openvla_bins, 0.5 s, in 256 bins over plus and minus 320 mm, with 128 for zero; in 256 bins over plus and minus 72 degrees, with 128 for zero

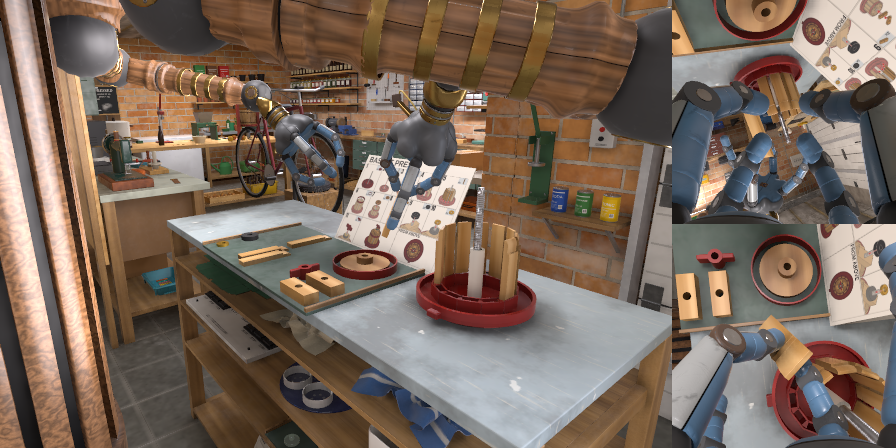R 144 -80 950, -20 66 72, 94 35 -6, 8, tips 0 -12 178, 116 0 177, 0 15 178, -115 0 177. L -17 -137 1150, 69 72 -11, 16 0 99, 46, tips 0 33 177, 33 0 176, 0 -32 176, -32 0 176. Base. Camera 439, -2 -96 -27

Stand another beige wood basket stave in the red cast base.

149 153 110 128 117 99 0 128 128 128 128 128 128 128 128 128 128 128 128 111 127 171 160 167 140 74 128 130 129 130 128 129 128 126 129 126 128 129 128 128 128
